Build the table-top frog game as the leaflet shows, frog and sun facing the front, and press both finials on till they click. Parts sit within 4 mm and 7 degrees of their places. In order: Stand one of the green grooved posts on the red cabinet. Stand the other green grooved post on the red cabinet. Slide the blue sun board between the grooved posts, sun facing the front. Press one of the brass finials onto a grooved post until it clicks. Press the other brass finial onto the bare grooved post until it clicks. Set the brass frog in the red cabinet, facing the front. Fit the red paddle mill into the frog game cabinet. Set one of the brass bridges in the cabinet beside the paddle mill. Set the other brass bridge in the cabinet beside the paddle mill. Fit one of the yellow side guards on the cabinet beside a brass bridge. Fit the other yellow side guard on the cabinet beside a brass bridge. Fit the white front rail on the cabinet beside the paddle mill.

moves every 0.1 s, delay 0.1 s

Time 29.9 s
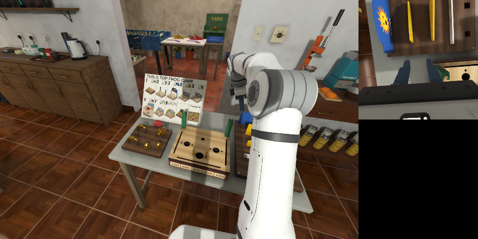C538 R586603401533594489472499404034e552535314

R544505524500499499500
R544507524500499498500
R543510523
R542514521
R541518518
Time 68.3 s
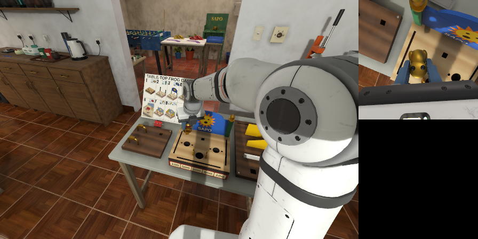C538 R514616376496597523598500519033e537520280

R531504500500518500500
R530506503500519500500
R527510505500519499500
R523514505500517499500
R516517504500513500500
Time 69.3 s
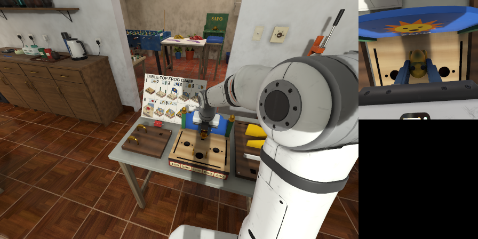C538 R534625378507597522596500473033e540521285

R500500501501500500500
R499502501502500500500
R499503500
R500504499
R500504499
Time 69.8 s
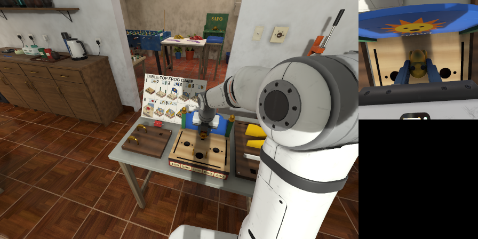C538 R533627378507597524596500473033e540521285

R500504500
R500505500
R500505500
R500505499
R500504499
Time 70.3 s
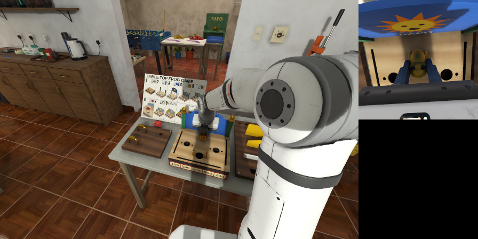C538 R533630378507597524596500473033e540522286

R500504500
R500505500
R500505499
R500504499
R500504500
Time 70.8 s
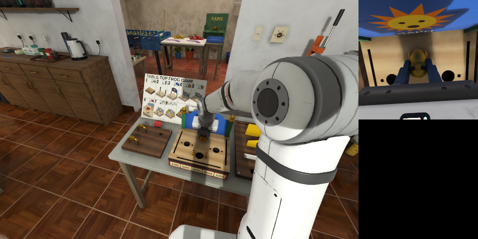C538 R533633378507597524596500473033e540522288

R500504500
R500502500
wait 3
R500500500500500500516
R500499500
hold
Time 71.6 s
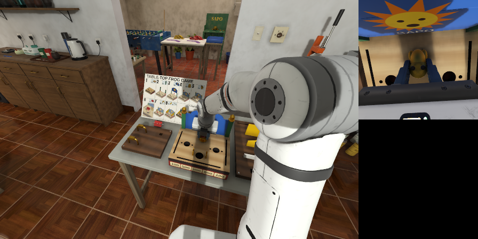C538 R533634378507597524596500473033e539523289

R500498499
R500493498
R499487497
R498479495
R497474493
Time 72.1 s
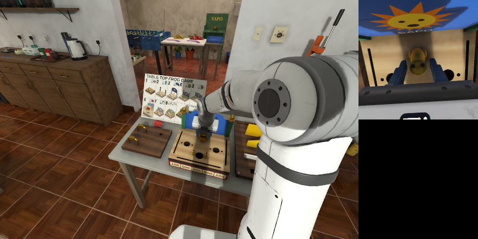C538 R533631377507597524596500473049e540522286

R490475493
R480480494500500500540
R465489499501500500540
R454497504501500499540
R450504512501500499540
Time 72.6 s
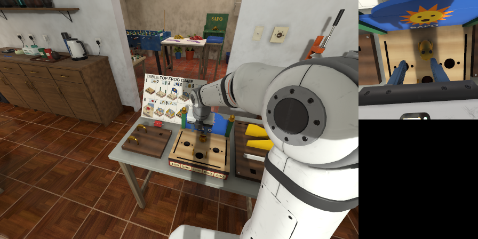C538 R524620375507597525596500473056e538520280

R450508517502500500535
R453511522
R454512526502499500500
R457514530502500500500
R459514532502500500500
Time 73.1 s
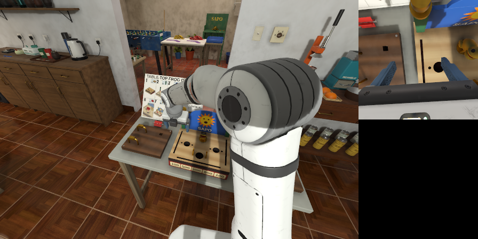C538 R498624385508596527596499473100e527526293

R462515534502500500500
R464515536502500500500
R466516539503499500500
R469516541
R473517542502500500500
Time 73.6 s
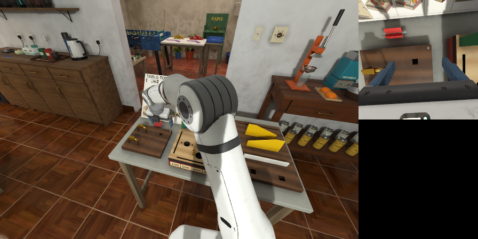C538 R477633404509595531596499473100e513539312

R477518540503500500500
R484517531
R491514521501500500500
R497507511
hold
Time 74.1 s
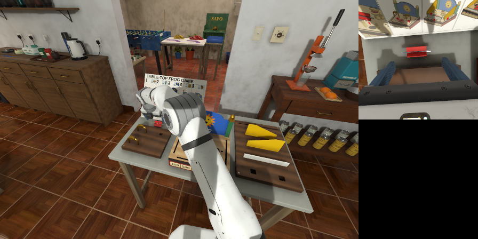C538 R466642422510594533596499473100e504557326

hold
hold
hold
R501508504501500500500
R502517508
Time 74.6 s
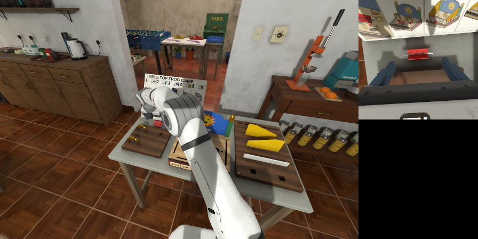C538 R466643423510594533596499473100e504558327

R503524510501501499500
R503524510
R502520508
R502514506500500500496
R501506503
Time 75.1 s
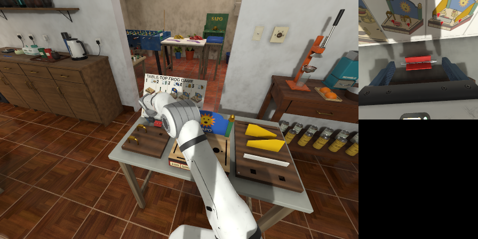C539 R467654428511593534596499472100e503565332

R500502501
R500500500500500500496
hold
R500500500500500500496
hold
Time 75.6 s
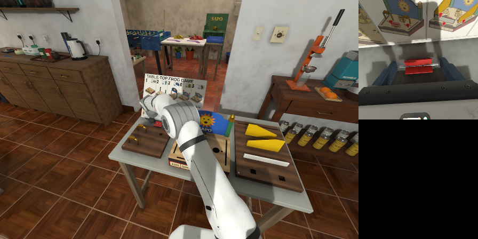C538 R467656429511593534596499472092e503566333

R500500500500500500496
hold
R500500499500500500496
hold
R500499500500500500496
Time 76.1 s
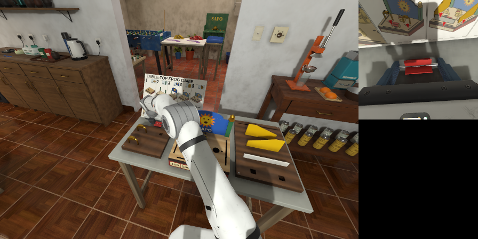C538 R467656429511593534596499472080e503566333

hold
hold
R500500500500500500506
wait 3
R500493499
R501487499
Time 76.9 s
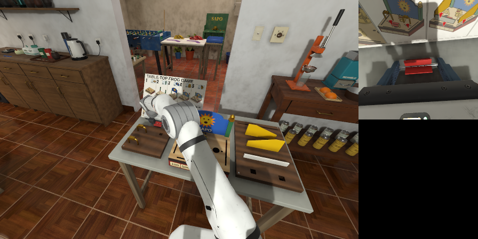C539 R467656429511593534596499472079e503566333

R502479495
R504474489
R508470477
R514470467
R518473461
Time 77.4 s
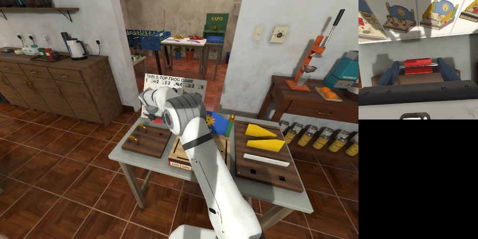C539 R470643422511593535596499472079e505557327

R520477459
R521481458
R523483457
R525485457499500500500
R526486458
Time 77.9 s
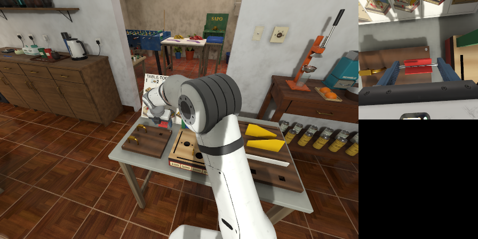C538 R482631399511593535596499472079e515536308

R527487459
R529488460
R531489461499500500500
R533491462
R534492463
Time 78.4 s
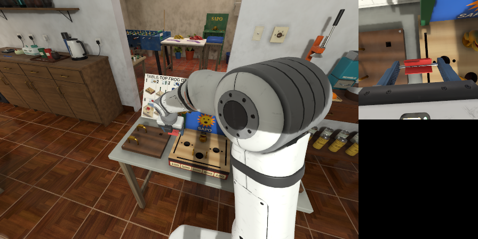C538 R497625377510593534596500473079e527523287

R535493464
R538495466
R540499469
R539505475
R535511481
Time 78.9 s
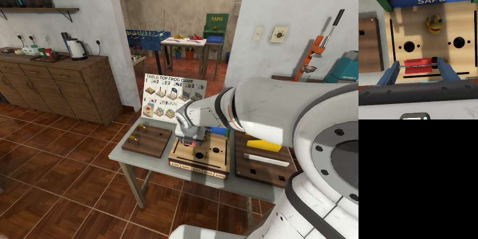C538 R517623358510594534596500473079e540518266

R524516488
R513517494
R505511499
hold
hold
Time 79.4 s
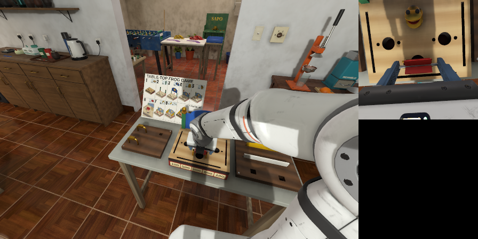C539 R527630353510594533596499472079e542518263

hold
R499501501503500499500
R498502503506500498500
R498503502505500499500
R499504501
R501504500
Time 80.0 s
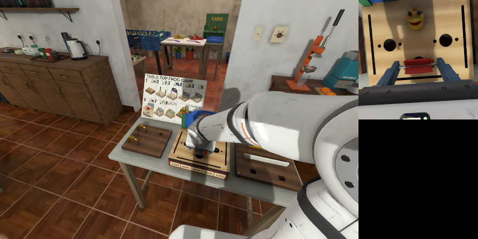C538 R526631354512591539596499472079e542518263

R501504500
R500505500
R500505500
R500505499
R500504499
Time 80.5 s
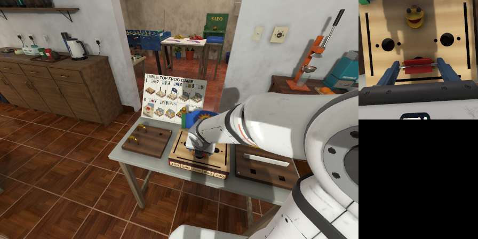C538 R526633354512591539596500472079e541518265

R499504500
R500504499
R500503499
R500501499
hold
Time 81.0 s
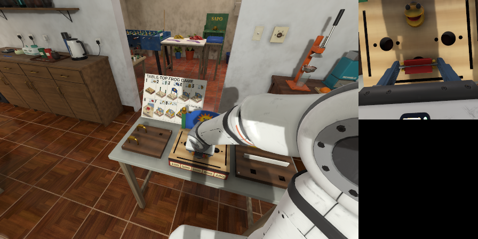C538 R526635354512591539596500472079e540518266

hold
R500499499500500500514
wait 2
R499498499
R500495500
R500491500
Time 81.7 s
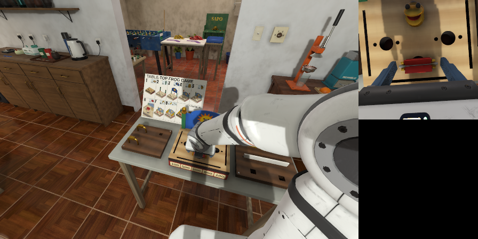C538 R526635354512591539596500472093e541518266

R500486500
R498482501
R493479502
R485480503500500500496
R471484507499500500500
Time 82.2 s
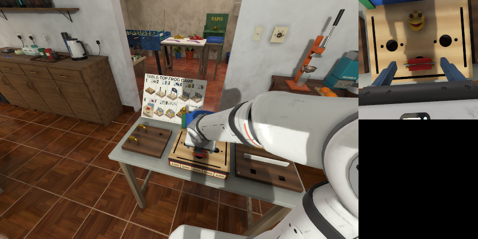C538 R525627354512591539596500472093e542517261

R459490510
R453495512499500501497
R452498512499500501500
R452501511
R451503512499499501500
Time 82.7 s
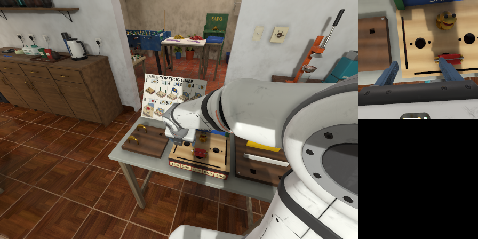C538 R504622360512592538596499472086e536518269

R452503512498499501500
R452504512
R452505512
R452506512499500501500
R453507512
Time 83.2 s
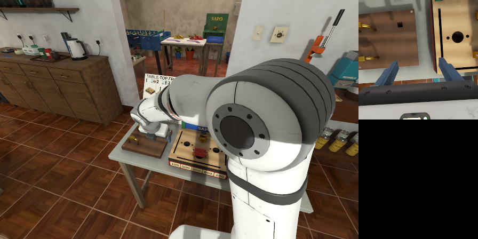C538 R477624366511593536596499472086e522523283

R453508513499500501500
R453509513
R454510513499500501500
R455512513
R460513513499499500500
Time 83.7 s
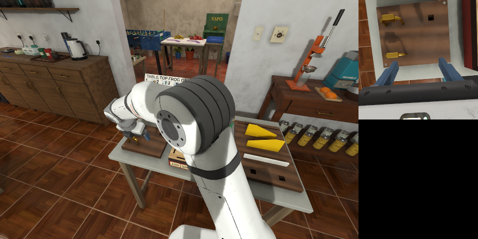C538 R451629373511594534596499472086e505533295

R471514510
R483513508500500501500
R493507504
R498502501
hold
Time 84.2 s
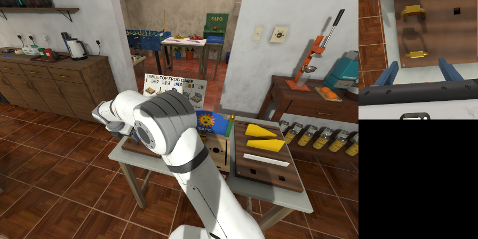C539 R437635378510594533596499472086e495542302

hold
R501508505
R502517509
R502524511500500499500
R503525510
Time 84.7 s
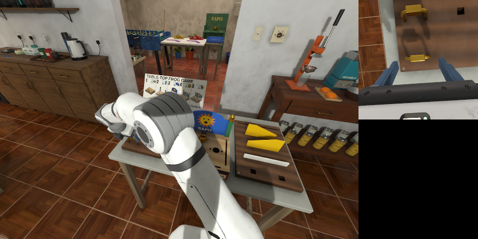C539 R438640381510594533596499472086e494544303

R502520508
R502514505501500500460
R501507502501500500460
R500503501500500500460
R500500501500500500460
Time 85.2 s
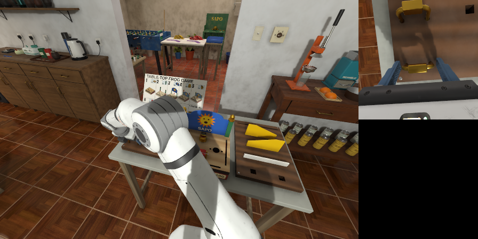C538 R439648384511594534596499472071e491548307

R500500500500500500460
R500499500500500500490
R500499500500500500490
R500500500500500500490
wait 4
R500495500
R500490500
R500484500
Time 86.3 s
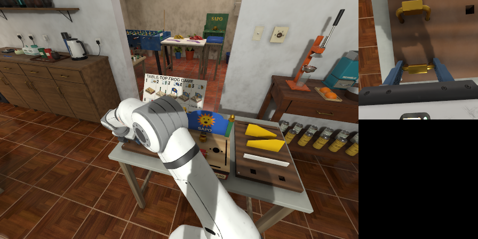C539 R439648384511594533596499472063e492549307

R501481499
R508478498
R518476497
R530474494
R539473493
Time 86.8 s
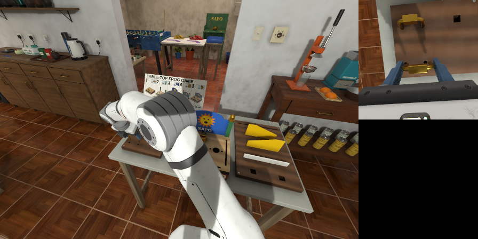C538 R443638384511594533596499472063e496543304

R543474492
R545477491500500500500
R546480491
R547481491
R547483491
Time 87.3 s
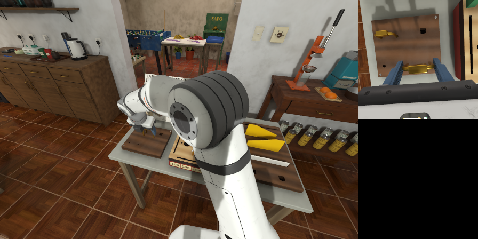C538 R466625379510594534596500472063e513530294

R548485490
R549487490
R549489490
R549491490
R550493490
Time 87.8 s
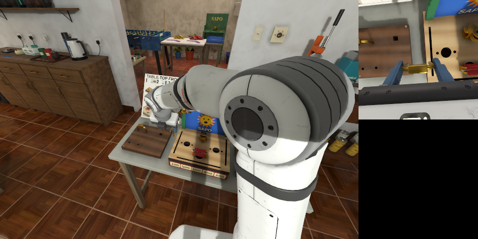C538 R492617374510594533596500472063e529521281

R550496491
R550499490
R550501490500500500500
R550504490
R549508491
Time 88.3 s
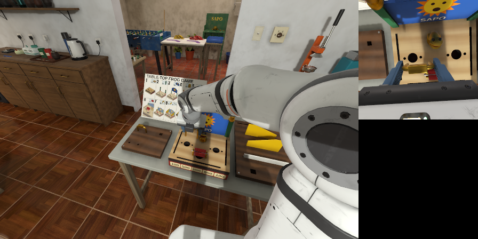C538 R520615368510594533596500472063e540518269

R548512491
R544517491
R539522492
R526523495
R514520498
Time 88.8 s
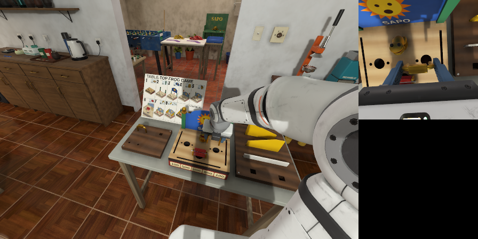C538 R545623363509594533596500473063e543518265

R505511499
R501503500
hold
hold
hold
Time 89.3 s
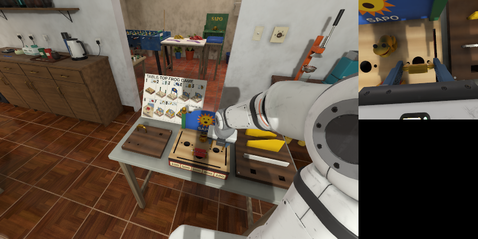C538 R548629362510594533596500472063e543518268

hold
R499500500
R499502500
R499503500500500499500
R500504500
R500505500
R500505500
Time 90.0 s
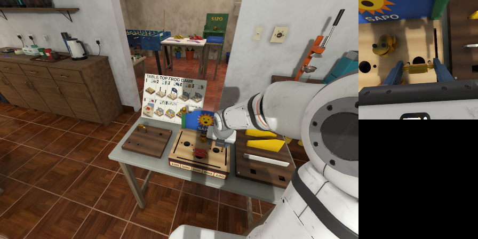C538 R548630362511594533596499472063e543518269

R500505500
R500505500
R500505500
R500505500
R500505500
